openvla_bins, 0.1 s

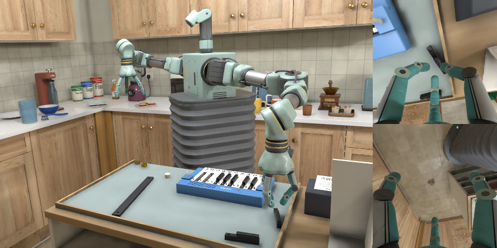R -309 -167 1735, 4 97 23, 31 21 -93, 142, tips 0 -82 147, 71 41 147, -71 41 147. L 251 216 915, 4 97 23, 98 1 -20, 26, tips 0 21 147, 18 -10 146, -18 -10 146. Base. Camera 505, -4 -97 -23

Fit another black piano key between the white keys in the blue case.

128 128 128 128 128 128 255 128 128 128 128 128 128 128 128 128 128 128 128 128 128 128 46 128 128 128 128 128 128 128 128 128 128 128 128
